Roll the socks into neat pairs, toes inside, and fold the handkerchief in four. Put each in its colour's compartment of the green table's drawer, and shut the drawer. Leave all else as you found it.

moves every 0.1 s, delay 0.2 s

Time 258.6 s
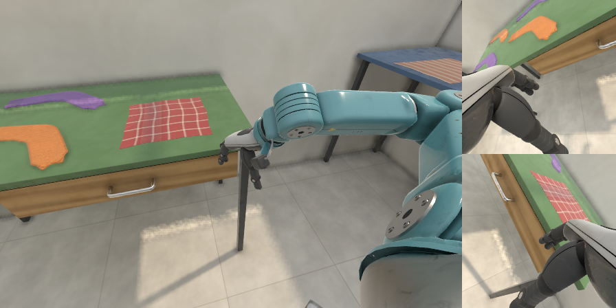C540 R506587339500600500430500571096t515488623i521606624m504606625e596545327 L404579282500600500570500429096t515512623i521394624m504394625e389541199 E456540

hold
R500498500t500506501i500494501m500494500 L500498500t500494501i500506501m500506500
R500494500t500511501i500489501m500488500 L500494500t500489501i500511501m500512500
R500492500t500511501i500488501m500488500 L500491500t500489501i500512501m500512500
R500491500t500512500i500488500m500488500 L500491500t500488500i500512500m500512500
R500493500t500512500i500489500m500488500 L500494500t500488500i500511500m500512500
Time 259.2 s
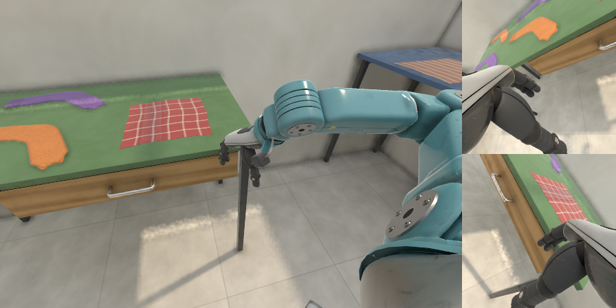C540 R506585339500600500430500571087t515496624i521597626m504598625e596545327 L404578282500600500570500429086t515504624i521403626m504402625e389541199 E456540

Rt500512500i500489500m500488500 L500497500t500488500i500511500m500512500
Rt500513500i500489500m500488500 Lt500487500i500511500m500512500
Rt500511500i500489500m500488500 Lt500489500i500511500m500512500
Rt500510500i500490500m500490500 Lt500490500i500510500m500510500
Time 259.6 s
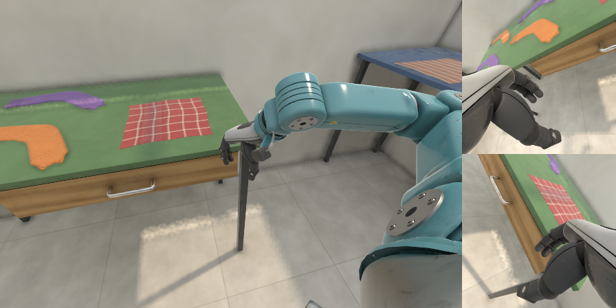C540 R506583339500600500430500571059t515510624i521583626m504584625e595546327 L404576282500600500570500429058t515490624i521417626m504417625e389540199 E456540

Rt500502500i500494500m500495500 Lt500498500i500506500m500505500
R500495500t500502500i500497500m500497500e501496499 L500495500t500498500i500503500m500503500e502503501
R501488499t500499500m500499500e500493498 L501487499t500501500m500501500e505504501
R501480499t500505499i500495499m500498499e500491498 L501480499501500501500t500495499i500505499m500502499e508500500
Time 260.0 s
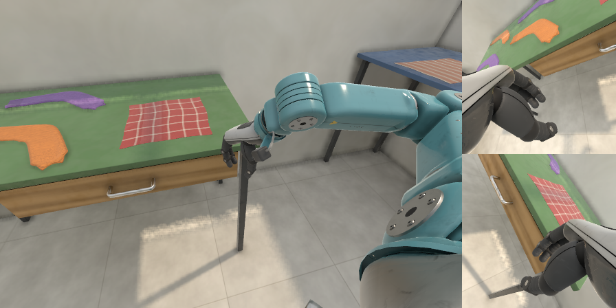C540 R506583339500600500430500571039t515519625i521572626m504573625e595546327 L404576282500600500570500429038t515481625i521428626m504427625e389540199 E456540

R501475499501500501500t500502500i500499500m500499500e498490498 L501475499t500498500i500501500m500501500e509495500
R500473500t500504500i500498500m500499500e497490499 L500472500t500496500i500502500m500502500e509492502
R500476500500500500500t500508499i500496499m500497500e497490499 L500476500t500491499i500504499m500503500e509491502
R500479500t500501500i500502500m500501500e497488499 L500479500t500499500i500498500m500499500e509489500
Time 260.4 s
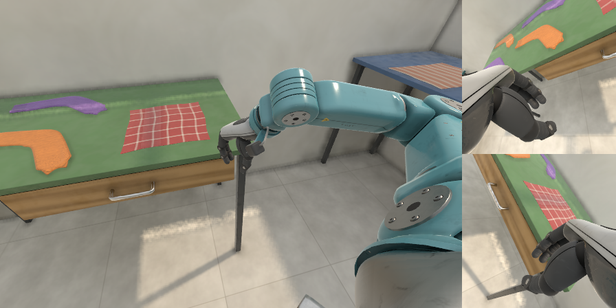C540 R503582342499600501430499571034t515522624i521569625m504571625e592550329 L402574284499600501570501429033t515478624i521431625m504429625e389547202 E456540

R500480500i500503500m500501500e498486498 L500481500t500502500i500497500e509488499
R500479500e498484498 L500480500m500498500e509487500
R499480500t500498500e498484498 L500481500e509488500
R500480500e499483498 L500480500e509488500
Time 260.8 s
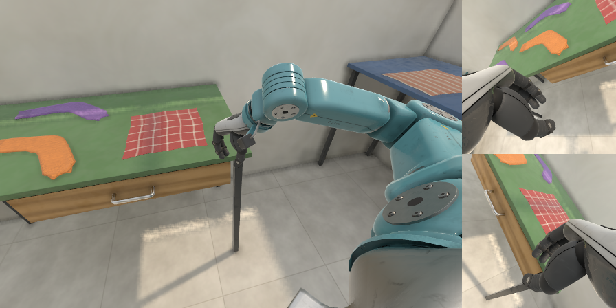C540 R500581345499600500430499571032t515524624i521571625m504571625e588554332 L399574288499600501570501429032t515476624i521429625m504429625e389552206 E456540

R500481501e499483498 L499481501e510489501
R500483501e499482497 L499483501e511491502
R499487501e500482497 L499488501499500499500e511494501
R499493500500500500500e500487498 Le510501502
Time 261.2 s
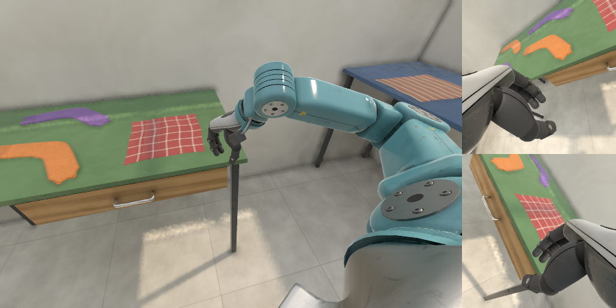C540 R496582348499600500430499571034t515523624i521571625m504571625e584556334 L395574291499600501570501429034t515478624i521429625m504429625e390556209 E456540

R499499500e500495499
hold
hold
R501498500500500500500
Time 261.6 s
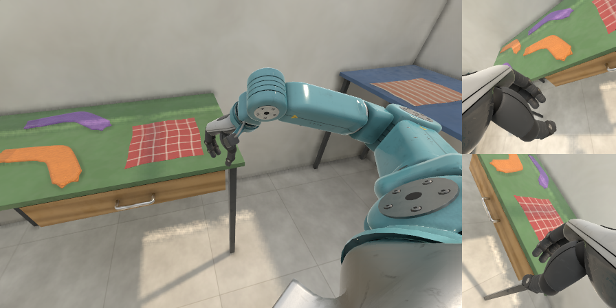C540 R494585350500600500430500571034t515523624i521571625m504571625e583556335 L394578293500600500570499429034t515478624i521429625m504429625e392560211 E456540

hold
L500500500 E512504
E538512
R500500500 E572523
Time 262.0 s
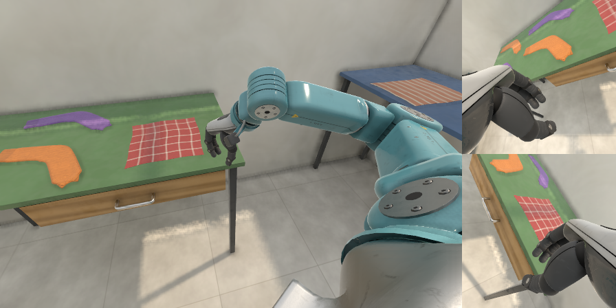C540 R495585350500600500430500571034t515523624i521571625m504571625e583556335 L394577293500600500570500429034t515478624i521429625m504429625e392560212 E456541

E603532
E620538
E621538
E604533
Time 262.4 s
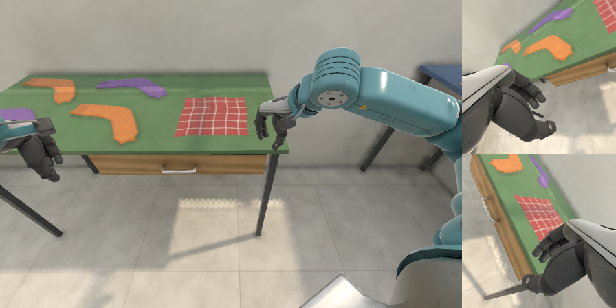C546 R532583347500600500455500589034t515523624i521571625m504571625e611554305 L418575324500600500545500411034t515478624i521429625m504429625e392558248 E474546

E572522
hold
hold
hold
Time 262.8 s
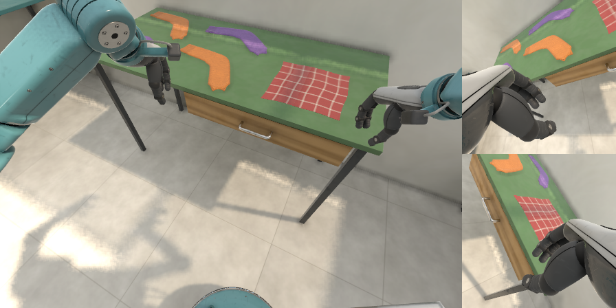C554 R577580326500600500496500600034t515523624i521571625m504571625e632552256 L464573352500600500504500400034t515478624i521429625m504429625e408556293 E498554

hold
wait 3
B502501499
B506504497
B512508493
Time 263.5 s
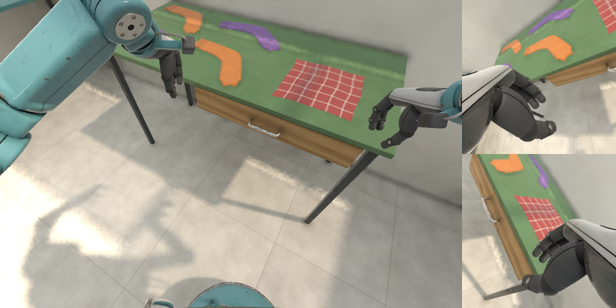C554 R580580324500600500499500600034t515523624i521571625m504571625e633551251 L468573353500600500501500400034t515478624i521429625m504429625e410556296 E500554

B518511489
B524515486
B530519483
B535522480
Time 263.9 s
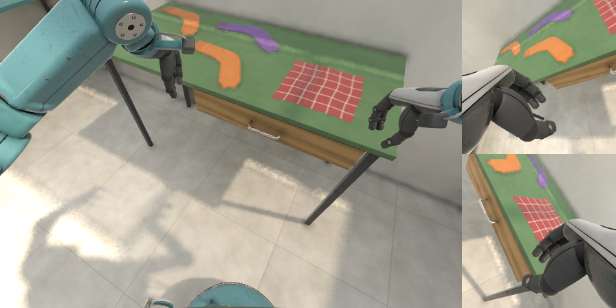C554 R580580324500600500499500600034t515523624i521571625m504571625e633551252 L468573353500600500501500400034t515478624i521429625m504429625e410556297 E500554

B540524478
B544527475
B548530473
B552532471
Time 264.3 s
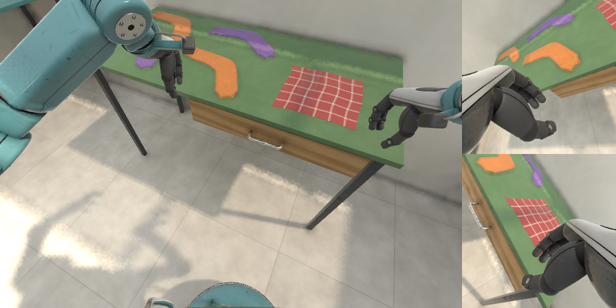C554 R580580324500600500499500600034t515523624i521571625m504571625e633551252 L468573353500600500501500400034t515478624i521429625m504429625e410556297 E500554

B555533469
B558534467
B560536466
B561537466
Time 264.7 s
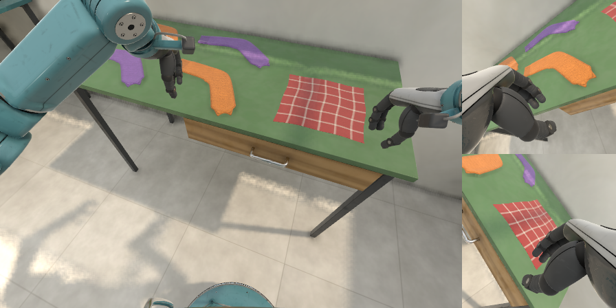C554 R580580324500600500499500600034t515523624i521571625m504571625e633551251 L468573353500600500501500400034t515478624i521429625m504429625e410556297 E500554

B561537465
B561536465
B561536466
B560536467
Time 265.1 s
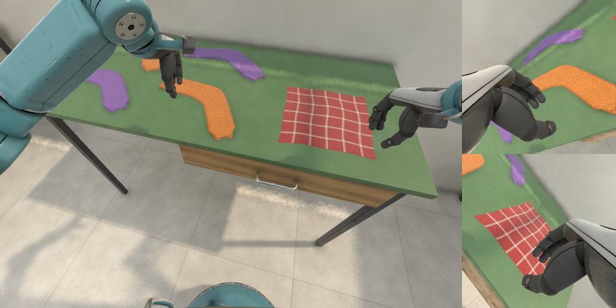C554 R580580324500600500499500600034t515523624i521571625m504571625e633551251 L468573353500600500501500400034t515478624i521429625m504429625e410556296 E500554

B558535467
B555534468
B552532470
B549530472
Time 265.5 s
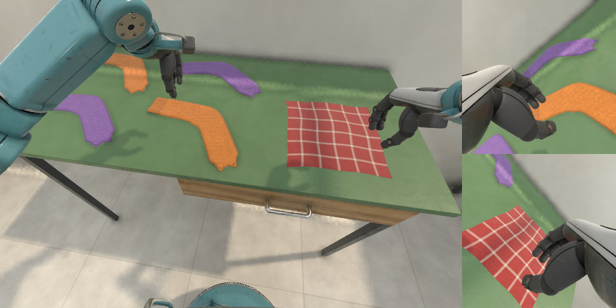C554 R580580324500600500499500600034t515523624i521571625m504571625e633551251 L468573353500600500501500400034t515478624i521429625m504429625e410556296 E500554

B545527475
B540525477
B535522480
B531519483
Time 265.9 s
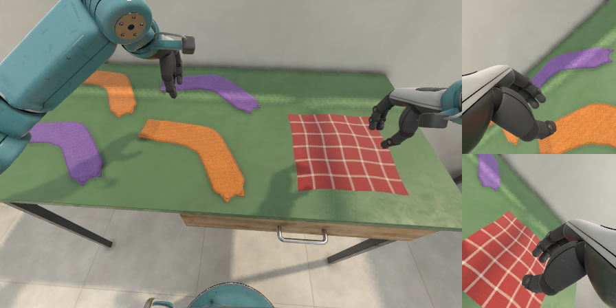C554 R580580324500600500499500600034t515523624i521571625m504571625e633551251 L468573353500600500501500400034t515478624i521429625m504429625e410556296 E500554

B525515486
B519512489
B513508492
B507505496
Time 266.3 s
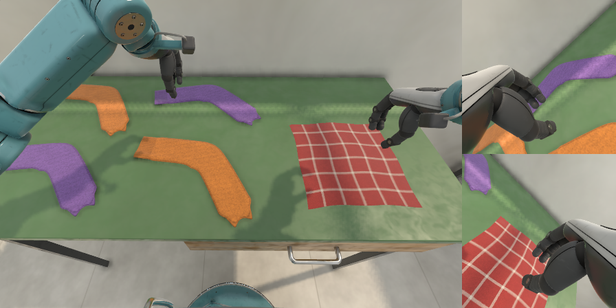C554 R580580324500600500499500600034t515523624i521571625m504571625e633551251 L468573353500600500501500400034t515478624i521429625m504429625e410556296 E500554

hold
hold
hold
hold
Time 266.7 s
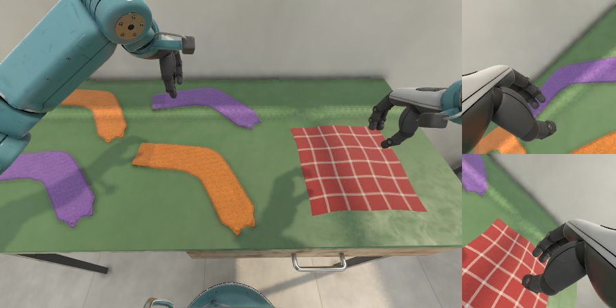C554 R580580324500600500499500600034t515523624i521571625m504571625e633551251 L468573353500600500501500400034t515478624i521429625m504429625e410556296 E500554

hold
hold
R498501500499500502500
R493503501498501505500
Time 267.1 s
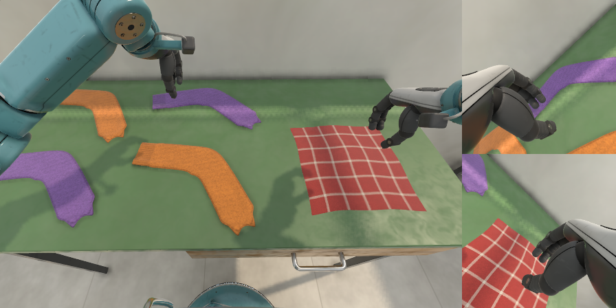C554 R580580324500600500499500600034t515523624i521571625m504571625e633551251 L468573353500600500501500400034t515478624i521429625m504429625e410556296 E500554

R488504501497502509500
R482506501495504513500e497505506
R477506501493505518500e496506507
R471506501491506522500e495509508
